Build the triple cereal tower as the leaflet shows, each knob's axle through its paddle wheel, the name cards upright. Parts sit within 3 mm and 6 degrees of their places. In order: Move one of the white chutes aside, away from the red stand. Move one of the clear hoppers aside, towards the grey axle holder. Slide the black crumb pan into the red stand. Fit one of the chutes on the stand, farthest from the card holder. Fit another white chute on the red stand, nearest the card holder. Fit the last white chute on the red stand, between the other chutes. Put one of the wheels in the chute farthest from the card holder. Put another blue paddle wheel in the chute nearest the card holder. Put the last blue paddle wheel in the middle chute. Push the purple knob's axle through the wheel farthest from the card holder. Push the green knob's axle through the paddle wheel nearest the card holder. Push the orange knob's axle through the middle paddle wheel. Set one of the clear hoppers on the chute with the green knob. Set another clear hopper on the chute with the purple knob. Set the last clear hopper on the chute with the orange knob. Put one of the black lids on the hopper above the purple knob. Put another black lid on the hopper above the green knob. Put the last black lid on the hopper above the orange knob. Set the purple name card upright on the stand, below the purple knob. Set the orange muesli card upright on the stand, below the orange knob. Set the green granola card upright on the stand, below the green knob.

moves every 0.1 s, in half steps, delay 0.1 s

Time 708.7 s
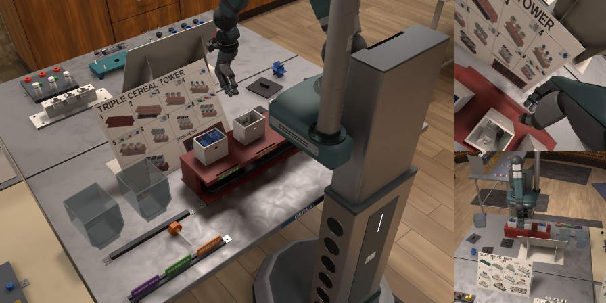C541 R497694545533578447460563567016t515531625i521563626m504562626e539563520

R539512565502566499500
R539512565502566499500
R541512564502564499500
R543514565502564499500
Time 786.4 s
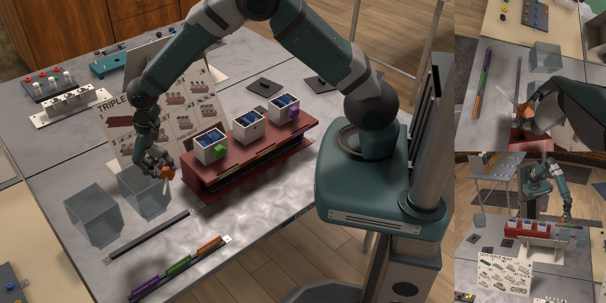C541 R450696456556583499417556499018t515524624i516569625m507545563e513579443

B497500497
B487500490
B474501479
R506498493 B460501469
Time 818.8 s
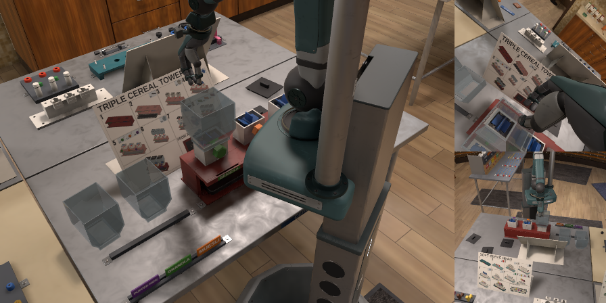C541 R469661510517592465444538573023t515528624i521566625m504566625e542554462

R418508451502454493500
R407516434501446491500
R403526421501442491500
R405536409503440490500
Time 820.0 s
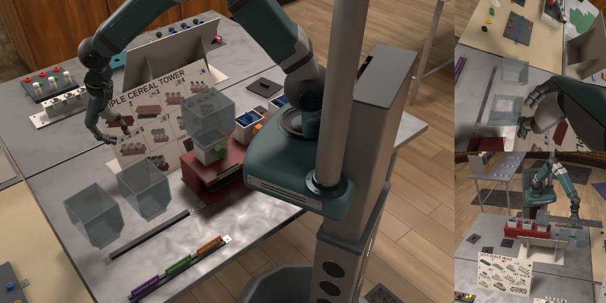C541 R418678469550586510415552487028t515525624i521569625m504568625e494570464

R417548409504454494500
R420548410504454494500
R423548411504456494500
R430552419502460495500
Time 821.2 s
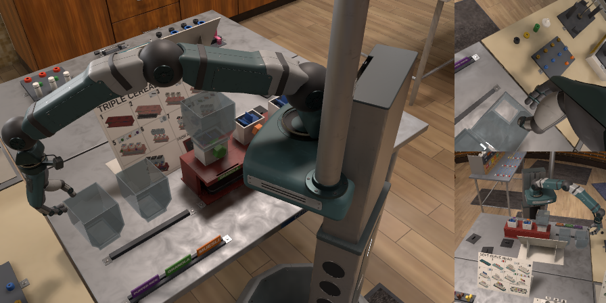C541 R387703438543581540441559445028t515525624i521569625m504568625e464612447

R506524500
R506544498
R506556498
R506554498
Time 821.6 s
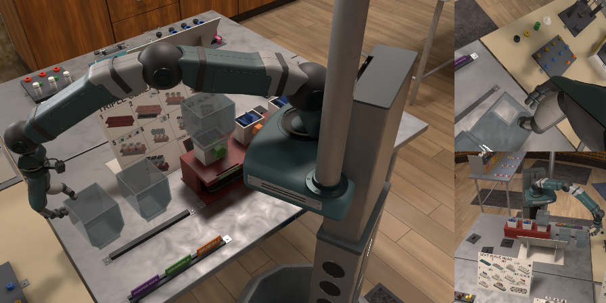C541 R387707438543581540441559445028t515525624i521569625m504568625e464614447

R506544500
R506532500
R506524500
R508522499
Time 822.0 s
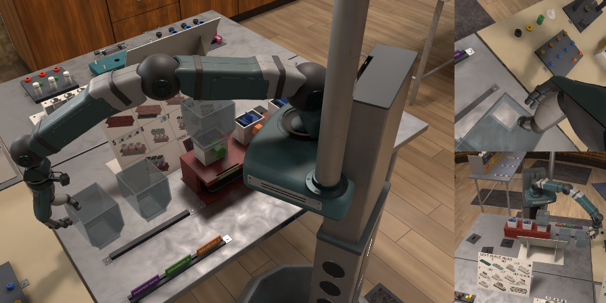C541 R387717438543581540441559445028t515525624i521569625m504568625e462620447

R506514500
hold
R506500498
hold
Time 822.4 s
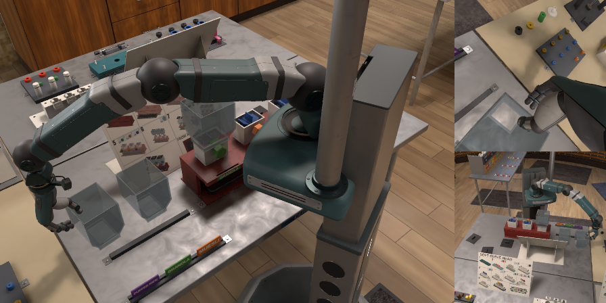C541 R387720438543581540441559445028t515525624i521569625m504568625e462622447

hold
R506500500
Rt500505500i500495500m500496500
hold
Ri500495500m500496500
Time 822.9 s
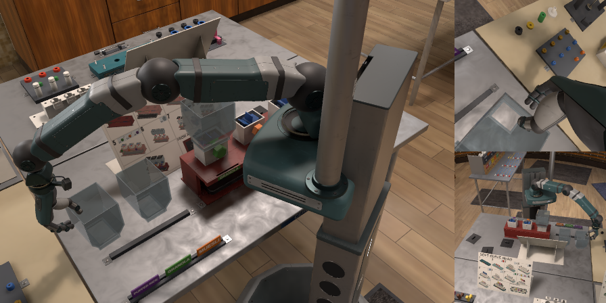C541 R387720438543581540441559445026t515526624i521568626m504567625e462622447

Rt500504500i500495500m500496500
Ri500495500m500496500
Rt500503501i500494500m500496501
Rt500499500i500494500m500496500
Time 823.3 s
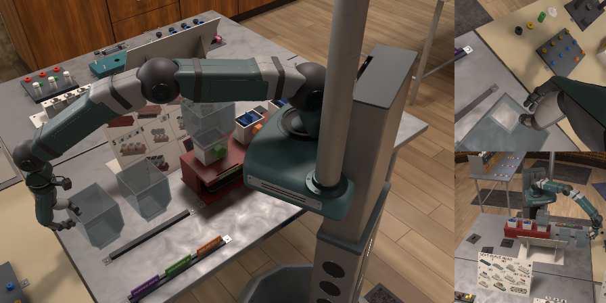C541 R387720438543581540441559445015t515531624i521561626m504562625e462622447

Rt500498500i500494500m500495500
Ri500494500m500495500
Ri500498499m500495500
Rm500495500
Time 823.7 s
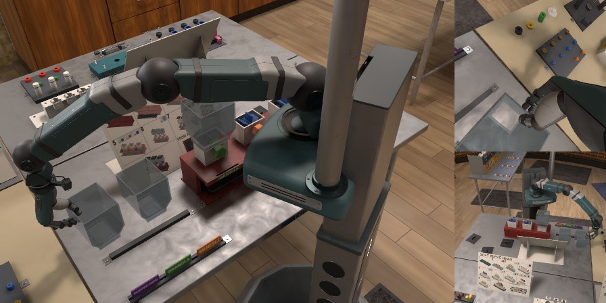C541 R387720438543581540441559445011t515530625i522555626m504556625e462622447

Rt500505499i499495498m500499499
Rt501514496i499490497m500498498
Rt502521494i499486496m500496497
R506488500t502521493i499486494m500494497
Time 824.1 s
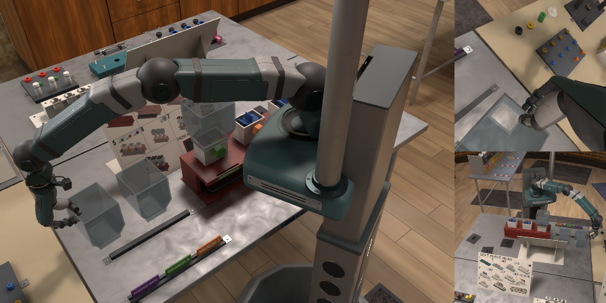C541 R387720438543581540441559445007t515531624i521552625m504554625e462622447

R506466500i498485493m501493497
R506448500i497485494m501492497
R506444498i495486494
R504456499
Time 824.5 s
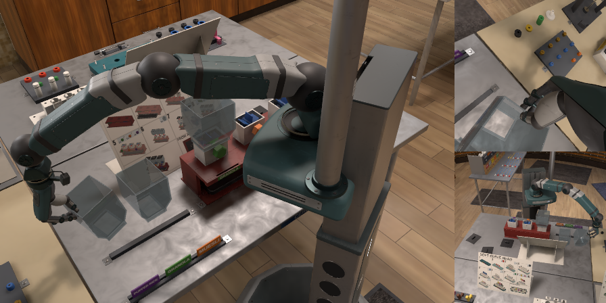C541 R387714438542581540441559445000t516536623i524549625m505553625e463618447

R504476499m500497498
Rt504519494m500498499
hold
hold
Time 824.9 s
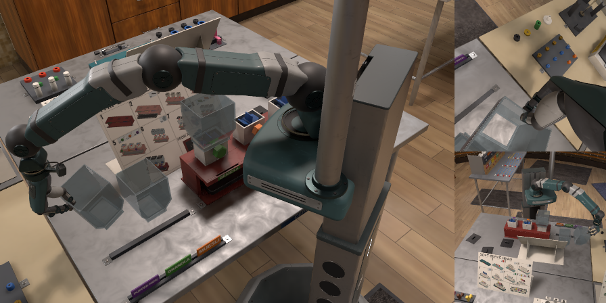C541 R387708438542581540441559445000t514534624i519547624m505550623e464614447

hold
R500464511
R496428523503504501500
R499398543501508504500
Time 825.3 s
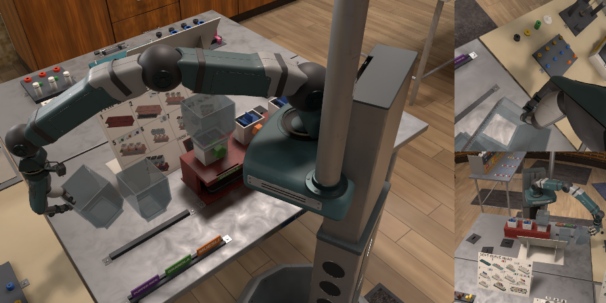C541 R386706439543581540441559445000t514534624i519547624m505550624e464614447

R509392559501510504500
R521394575501510504500
R534406588501512504500
R549424599503516503500
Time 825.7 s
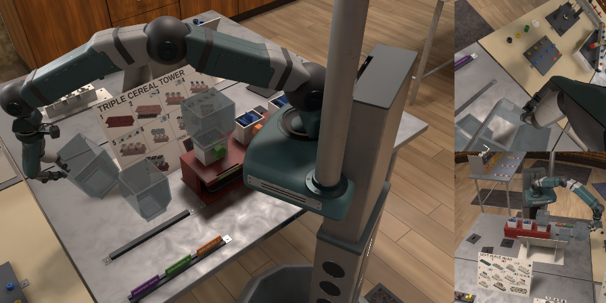C541 R386686450542582538436557448000t514534624i519547624m505551624e469599453

R560440604503516503500
R567454607503518501500
R572462608503518501500
R574466609503520501500
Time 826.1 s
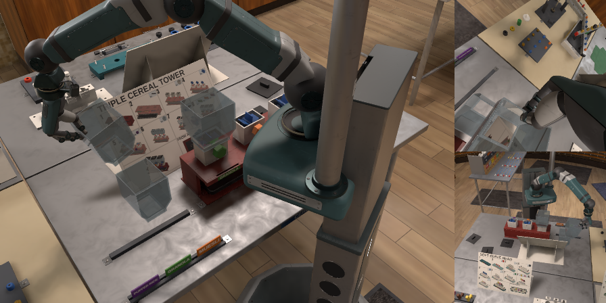C541 R397672471544584533429555456000t514534624i519547624m505551624e480582463

R574466609503520501500
R574466609503522501500
R576466608503522501500t505520493i500489495
R580466607503524501500
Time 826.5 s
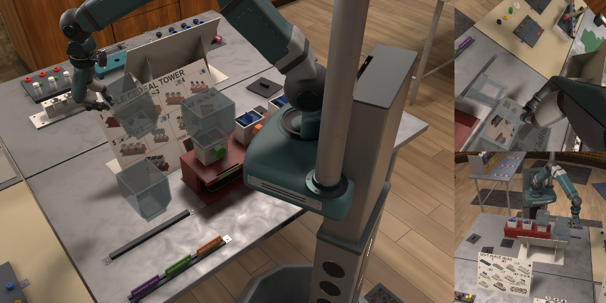C541 R412665493546584527422553467000t514534624i519547624m505551624e493572472

R584466606503526501500i499490496
R587470604503528501500t503520492i496494497
R594472600503528501500
R601476595503532501500i496491496
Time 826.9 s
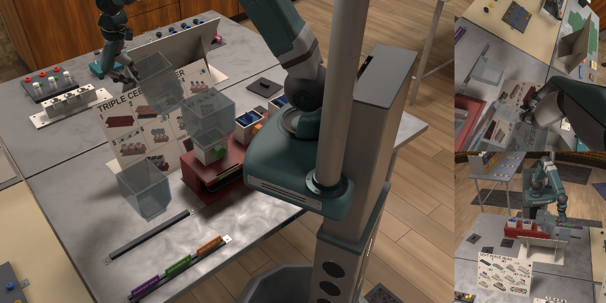C541 R428659514549585519416552482000t515535624i524547625m505552625e505565477

R607480588503534501500t503517494i496487494
R614486584501536502500
R618490576501538502500
R619496569501540502500t504518493i501484493m500498499
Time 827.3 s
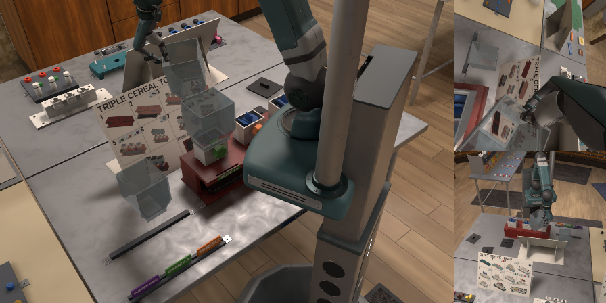C541 R449655531550586508414550503000t515536624i518550625m505551624e518560479

R618500561501540502500
R617504553501538504500
R615508545501538504500i499487493
R614510539501540504500
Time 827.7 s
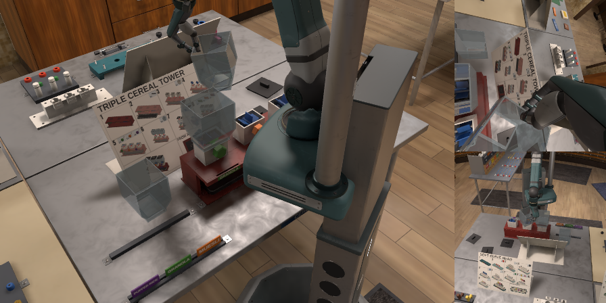C541 R471654543549587495417548528000t515536624i522548625m505551624e528557478

R614512537501540502500
R613512535501540502500i502484493
R611512534501540504500
R610512532501540504500
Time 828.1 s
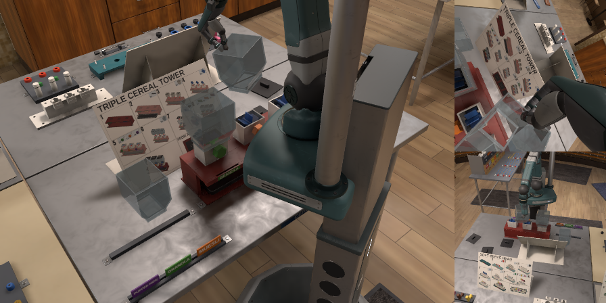C541 R491657549544588483427546550000t515536623i518550625m505551624e535556476

R612512531501538504500i498487494
R614516533501538504500
R612520531501538504500i496489495
R604532528501536504500
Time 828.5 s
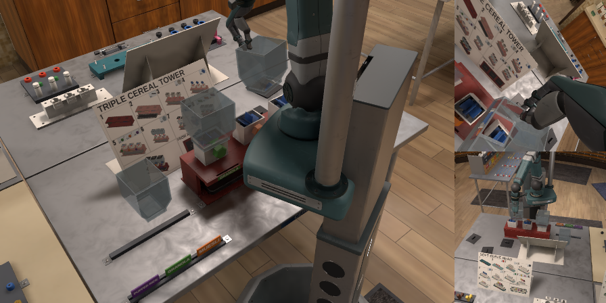C541 R510659554536589473443544569000t516535624i524548625m505552625e539555475

R590544524501528504500
R563552515501516502500i500484492
R537552508
R522536502m500499500
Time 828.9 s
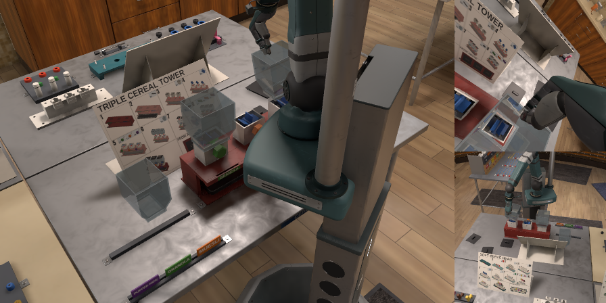C541 R524667558528590468457542580000t515536623i519549625m505551624e541556480

R520516501499500503500i498488494m500497499
hold
hold
R522502507496500501500
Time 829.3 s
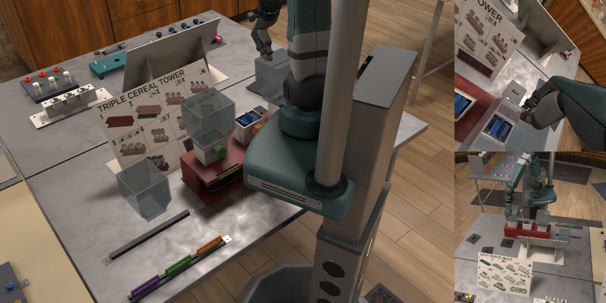C541 R525672558528590467458542580000t515535624i522548625m505552625e541557483

R526504514492502501500
R530508517492502501500
R529508515492502501500
R522510509
